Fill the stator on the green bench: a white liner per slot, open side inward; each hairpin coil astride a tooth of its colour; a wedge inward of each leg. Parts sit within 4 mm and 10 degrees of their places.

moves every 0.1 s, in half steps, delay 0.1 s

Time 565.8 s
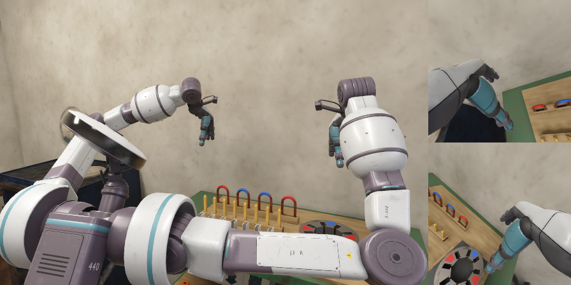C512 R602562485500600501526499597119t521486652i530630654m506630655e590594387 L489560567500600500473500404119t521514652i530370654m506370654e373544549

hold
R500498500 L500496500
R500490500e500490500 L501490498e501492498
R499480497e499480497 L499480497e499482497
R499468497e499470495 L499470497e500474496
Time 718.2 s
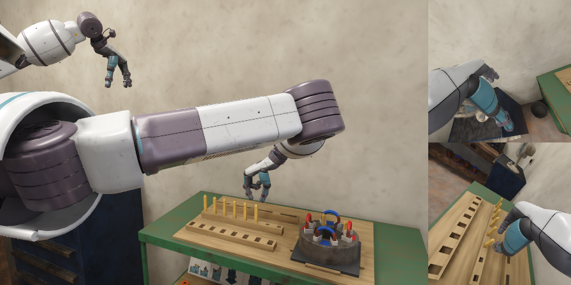C512 R538608513500600501419499559013t521535653i523581655m509554592e548516397 L396496565500600500469500405119t521514652i530370654m506370654e292490499

R496540495499500502500
R498528499t500505500i500496500
R499514502t500504500i501495500
Rt500504500
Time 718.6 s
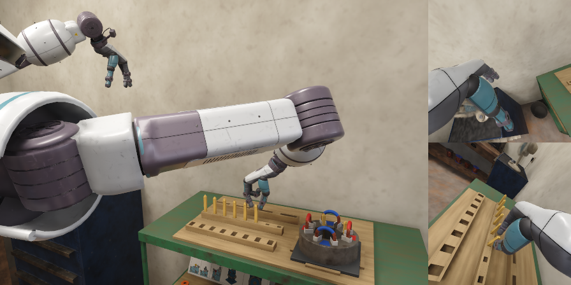C512 R538615512499600501419499559004t521541653i524576655m509554592e548519398 L397496565500600500469500405119t521514652i530370654m506370654e292490499

Rt500504500i501495500
Rt500504500i500496500
Rt500504500i500496500
R500496500t500501500i500499500
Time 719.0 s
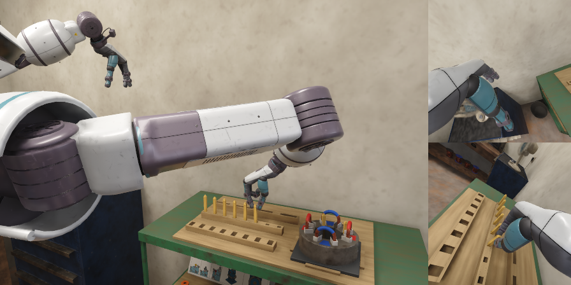C512 R537615512499600501419499559000t522544654i524572655m509554592e548519398 L396496565500600500469500405119t521514652i530370654m506370654e292490499

R500474500t500504498i501496498m500500499
R504448498t500507497i501492497m500500496
R517426487500502500500t501509497i502491497
R535418469500506500500i501492498m500500496
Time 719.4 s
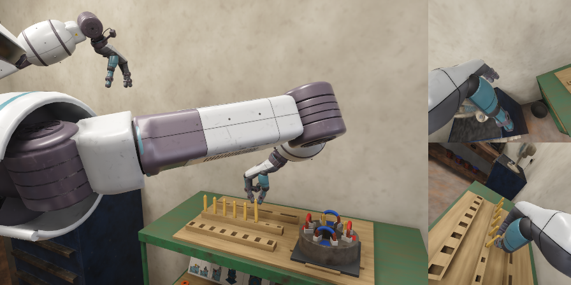C512 R540602510499600501420499560000t521545653i525571654m509555589e549515394 L396496566500600500469500405119t521514652i530370654m506370654e292490499

R561426445502512501500m500500496
R583440426502516501500m500500496
R596448417501516503500m500500496
R597448418501516503500
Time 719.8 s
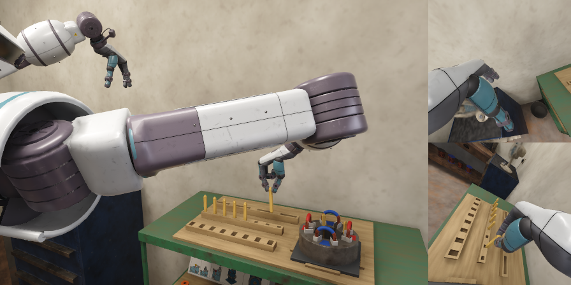C512 R555590497498600503426497567000t521545653i524571655m509555585e552513376 L396496565500600500469500405119t521514652i530370654m506370654e292490499

R596450420502518501500m500500496
R595454419502518501500
R598468414501518503500m500500496
R602486411499518502500
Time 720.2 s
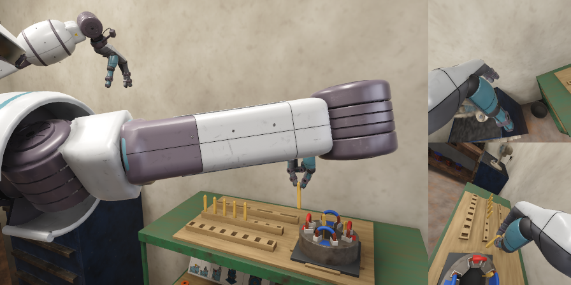C512 R579581476497600505437494578000t521545653i524571655m509555580e553516358 L396496565500600500469500405119t521514652i530370654m506370654e292490499

R604498411499518502500
R601506416502518501500
R578530435502514501500
R551548458500508500500
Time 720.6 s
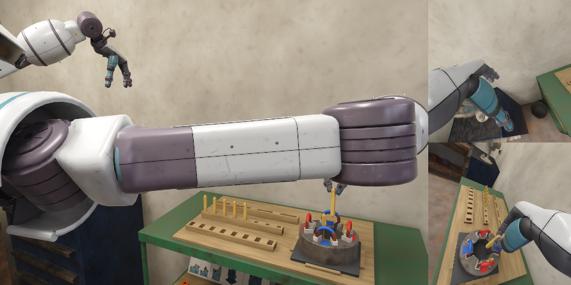C512 R597583461496600507446492584000t521545653i524571655m509555579e553521348 L397496565500600500469500405119t521514652i530370654m506370654e292490499

R523550481498504499500
R507538497
R499520502
hold
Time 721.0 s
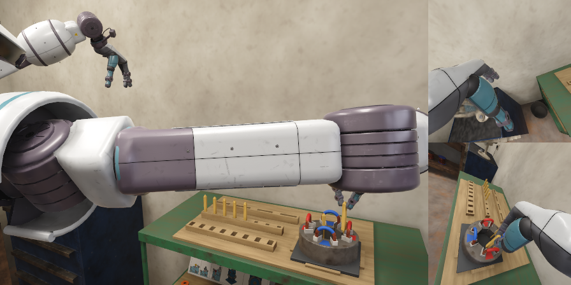C512 R600592459496600506448492585000t521545653i524571655m509555579e553523348 L396496566500600500469500405119t521514652i530370654m506370654e292490499

hold
hold
hold
R502500501
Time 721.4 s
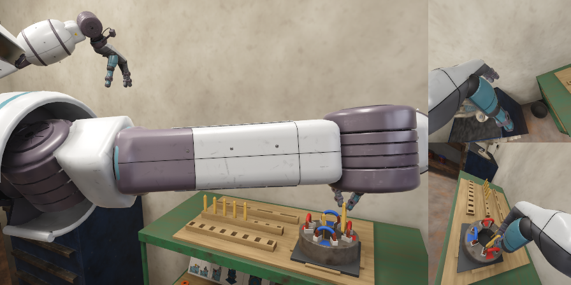C512 R599591459496600506448493585000t521545653i524571655m509555579e553523348 L396496565500600500469500405119t521514652i530370654m506370654e292490499

hold
R504502498502502501500
R507508497501502503500
R507516497499502502500
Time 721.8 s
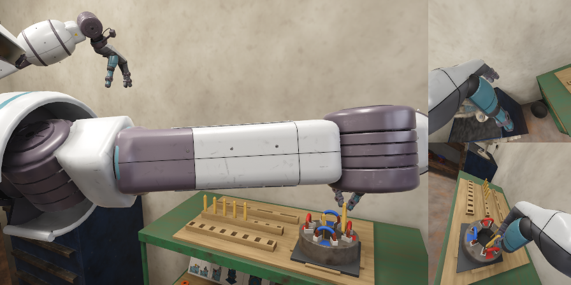C512 R601593458495600507449492585000t521545653i524571655m509555579e553523348 L396496565500600500469500405119t521514652i530370654m506370654e292490499

R502524501497500498500
R500532500
R500538500500500500500
R502544497505500503500
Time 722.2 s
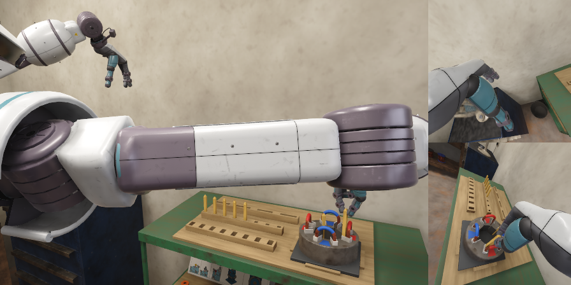C512 R601599458496600506449493585000t521545653i524571655m509555579e553523350 L396496565500600500469500405119t521514652i530370654m506370654e292490499

R503542495509500505500
R503532495
R501516498503502502500
R499504502
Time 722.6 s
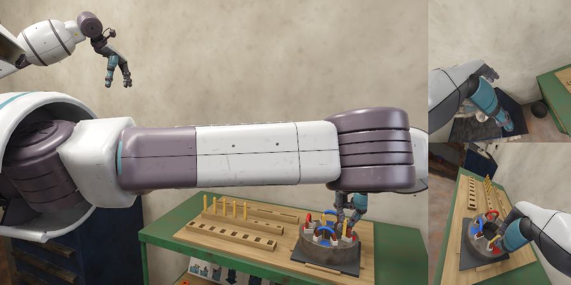C512 R601606458493599510449488585000t521545653i524571655m509555579e554525351 L397496565500600500469500405119t521514652i530370654m506370654e292490499

R498502499500500500500
hold
R500500500
Rt501506499i501494498m500501500
R500502500t500502499i500498499
Rt500499500i500501500m500499500
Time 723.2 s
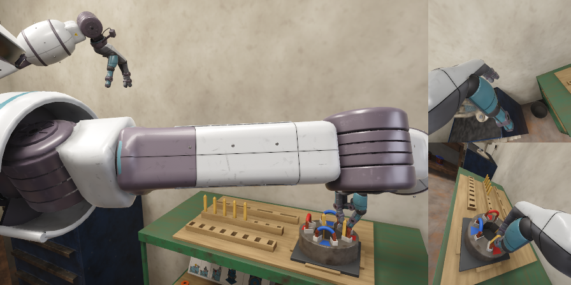C512 R601606458493599510449488585000t521545653i524571655m509555579e553525351 L396496565500600500469500405119t521514652i530370654m506370654e292490499

Rm500499500
Rt500499500i500501500
Rt500499500i500501500
Rt500497500i499503500
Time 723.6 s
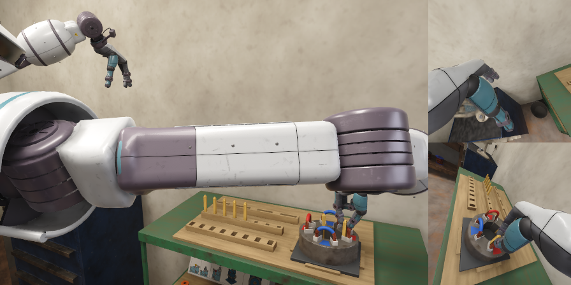C512 R601606458493599510449488585000t521543653i524573655m509554579e553525351 L396496565500600500469500405119t521514652i530370654m506370654e292490499

Rt500493500i499507500m500500502
Rt500492500i499507500m500500505
Rm499500510
R500494500i500503500
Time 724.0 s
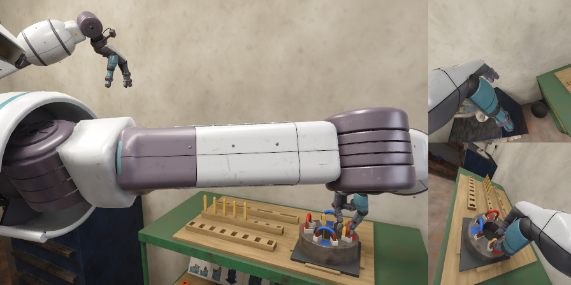C512 R601606458493599510449488585011t521535653i523581655m509554586e553525351 L396496565500600500469500405119t521514652i530370654m506370654e292490499

R498474503i500501500
R489456510500498500500m500500503
R459460534498492499500m500500503
R426478561497488498500
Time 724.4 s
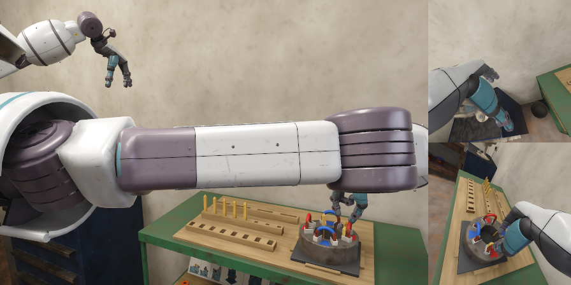C512 R597599461493599509447488584012t521535653i523581655m508554590e553523350 L397495565500600500469500405119t521514652i530370654m506370654e292490499

R407494582498486496500m500500503e501488533
R401504588498484496500
R399510584498484496500
R400508582499484497500
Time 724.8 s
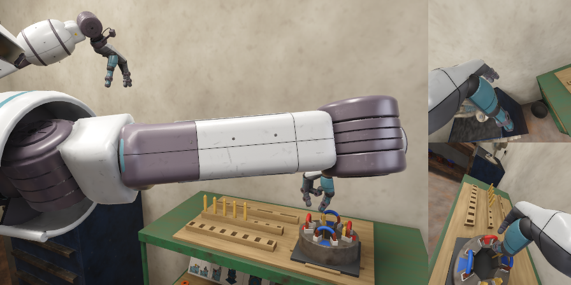C512 R576599479496600506438493578012t521535653i523581655m508554593e554519360 L396496566500600500469500405119t521514652i530370654m506370654e292489498

R400508582499484497500
R402508583498484499500
R399508584497484498500
R401508585498484496500
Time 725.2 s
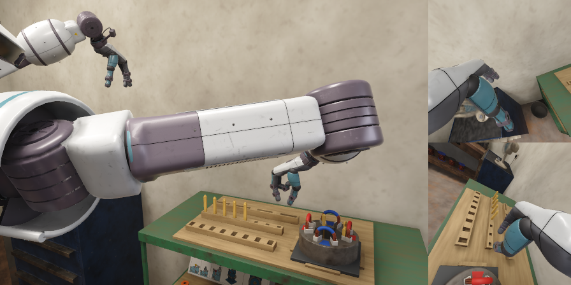C512 R555601497497600503429495570012t521535653i523581655m508554593e552515377 L397496565500600500469500405119t521514652i530370654m506370654e292489498

R401508585499484497500
R403508582498484499500
R413508572498486499500
R430512559498490499500
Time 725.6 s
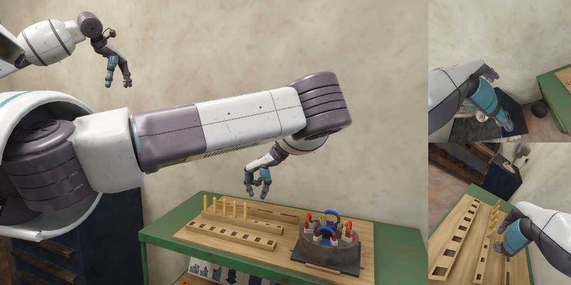C512 R534603514499600501421498561012t521535653i523581655m508554593e547512397 L396496565500600500469500405119t521514652i530370654m506370654e292489498

R459520534500494500500
R486524512
R500516500
hold
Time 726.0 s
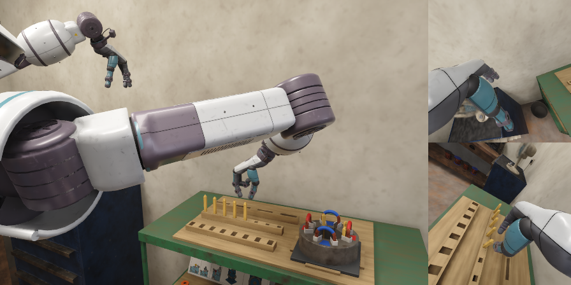C512 R528607519499600501419499559012t521535653i523581655m508554593e545513403 L396496566500600500469500405119t521514652i530370654m506370654e292489498

hold
hold
hold
hold
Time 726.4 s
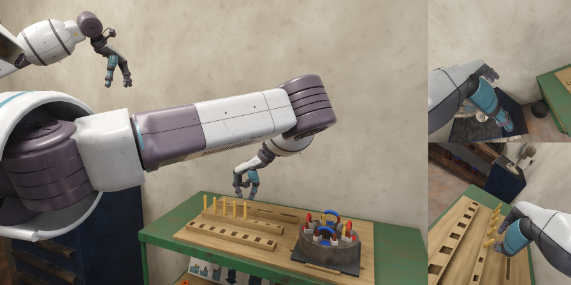C512 R528607519499600501419498559012t521535653i523581655m508554593e546513402 L396496565500600500469500405119t521514652i530370654m506370654e292489498

R498520496t501501500i500498500
R495538492t500504500i500495500
R495540492498500499500i500495500
R498528499t500504500i500495500
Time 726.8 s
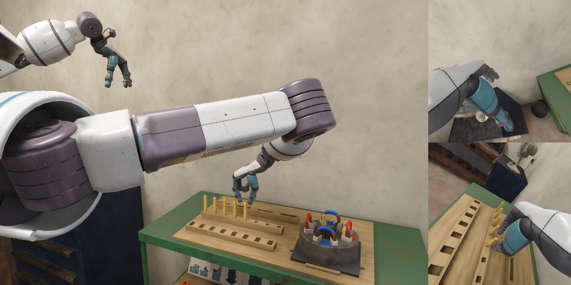C512 R527613517499600500419499559007t521538653i523578655m508554593e546516403 L397496565500600500469500405119t521514652i530370654m506370654e292490498

Rt500503500i501495500
R500504500t500503500i501495500
Rt500503500i501494500
Rt500503500i500495500
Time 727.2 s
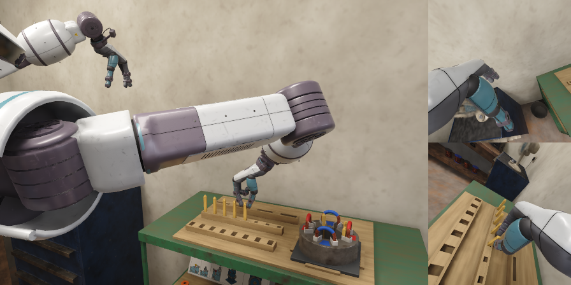C512 R527615518499600500419499559001t521541653i524572655m508554593e546516404 L396496565500600500469500405119t521514652i530370654m506370654e292489498

Rt500504500i500494500
R500494500t500501500i500498499
R500474500t501504499i501495498m500500498
R504448498t501507498i502492497m500499496
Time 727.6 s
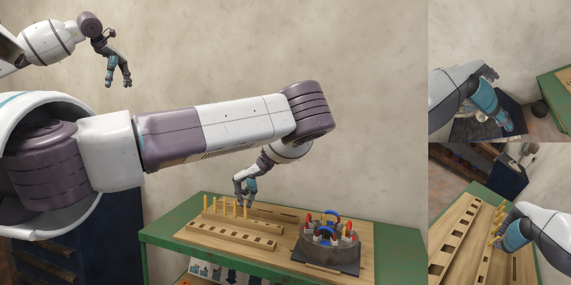C512 R527612518499600500419499559000t521542653i524569655m508554593e546515403 L397496565500600500469500405119t521514652i530370654m506370654e292489498

R516428484502496501500t501509497i501491497
R536424463502490501500t501510497i501490497m500500496
R566438437501486503500m500500496
R589454420501482503500m500500496
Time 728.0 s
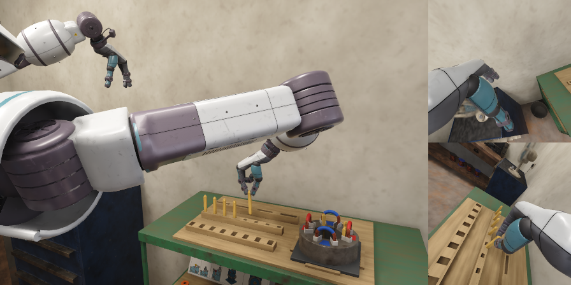C512 R535597510499600502416498554000t521543653i524568655m508554588e548511393 L396496565500600500469500405119t521514652i530370654m506370654e292489498

R600464410500478504500m500500496
R600464410498478503500
R600462410498478503500m500500496
R597462411499478502500
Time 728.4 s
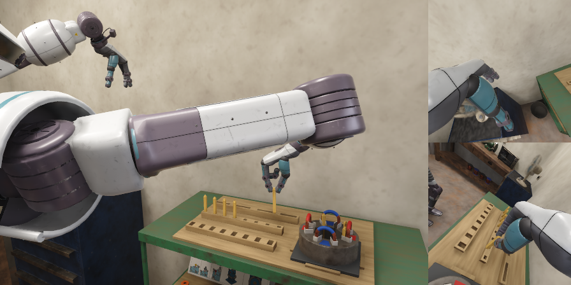C512 R556589491496600503408495539000t521543653i525568655m508554583e551513381 L397496565500600500469500405119t521514652i530370654m506370654e292489498

R598462409501478503500m500500497
R594468412499480502500m500501498
R577498429499484502500
R555530451497488501500m500502498
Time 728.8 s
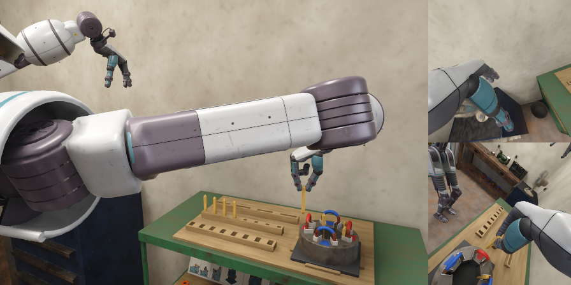C512 R575583473494600504404493526000t521543653i525568655m508554580e552514374 L396495565500600500469500405119t521514652i530370654m506370654e292489498

R529542475497494501500
R509536496
R501520503
R498508499
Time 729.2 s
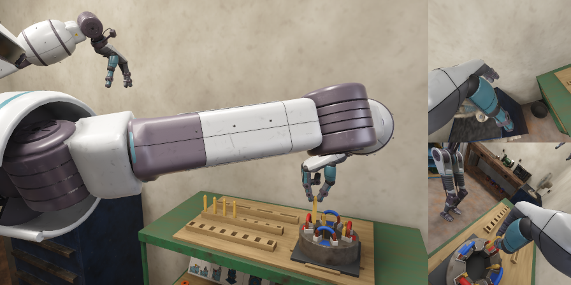C512 R579591470493600503403493523000t521543653i525568655m508556579e552517376 L397496566500600500469500405119t521514652i530370654m506370654e292489498

hold
hold
hold
hold
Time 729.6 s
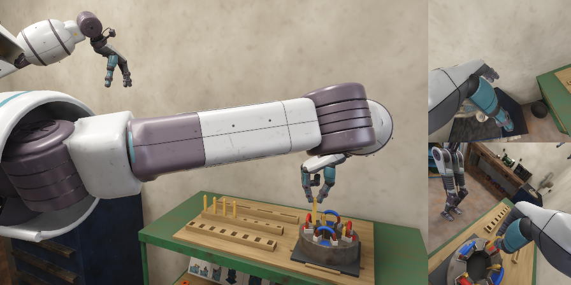C512 R579591470494600503403493523000t521543653i524568655m508556579e552517376 L396496565500600500469500405119t521514652i530370654m506370654e292489498

R497506501500500504500
R495512501499500509500
R497520501501500510500
R500526500500500507500
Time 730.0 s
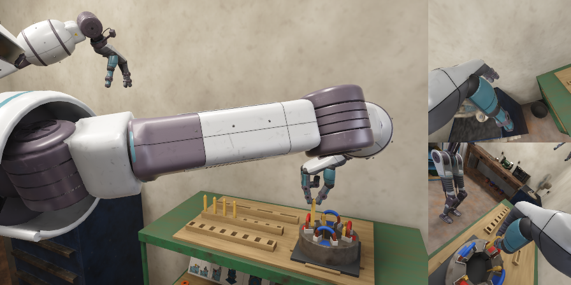C512 R578593470489599503403488523000t521543653i524568655m508556579e552518378 L396496565500600500469500405119t521514652i530370654m506370654e292489498

R500532500500500504500
R497538501500500500500
R495544501500500493500
R493546500499500490500
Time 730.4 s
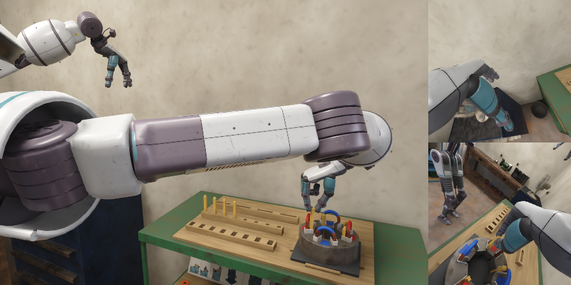C512 R578602470489599502403489523000t521543653i524568655m508556579e552521379 L397496565500600500469500405119t521514652i530370654m506370654e292489498

R496534500500500493500
R498518499
R500506500
Rt503509498
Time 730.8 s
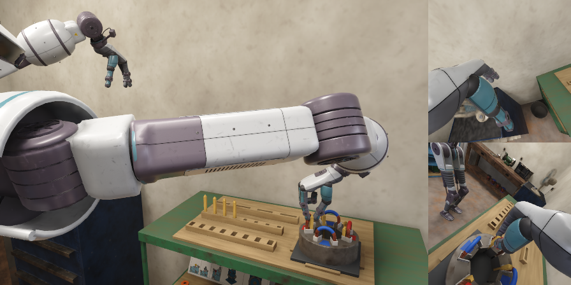C512 R577606470492600502403492523000t521543653i524568655m508556579e552522379 L396496565500600500469500405119t521514652i530370654m506370654e292489498

hold
hold
R500500500
Rt501505499i501495499
